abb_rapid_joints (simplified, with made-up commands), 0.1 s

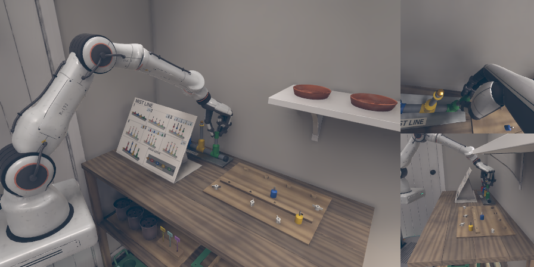R joints -11 34 82 -34 34 30, 806 121 149, 3 1 -100, 99 -16 3, 12, tips 22 46 176, 33 78 176, 10 80 176, -14 61 79, -31 60 72. Torso joints 488. Base. Camera 110 -726 639, 52 74 -41, 82 -57 2
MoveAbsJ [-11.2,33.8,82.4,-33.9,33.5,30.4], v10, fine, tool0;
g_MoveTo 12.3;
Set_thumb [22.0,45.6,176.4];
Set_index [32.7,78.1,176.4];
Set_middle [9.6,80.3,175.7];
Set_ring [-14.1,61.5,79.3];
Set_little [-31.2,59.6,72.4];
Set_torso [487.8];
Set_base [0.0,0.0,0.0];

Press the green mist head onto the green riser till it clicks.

MoveAbsJ [-11.1,34.4,82.5,-33.3,34.0,29.8], v100, fine, tool0;
g_MoveTo 0.0;
Set_thumb [26.6,88.2,159.1];
Set_index [29.8,61.9,170.0];
Set_middle [7.9,62.9,168.2];
Set_ring [-14.3,61.7,79.0];
Set_little [-31.1,59.5,73.0];
Set_torso [486.6];
Set_base [0.0,-0.1,0.0];
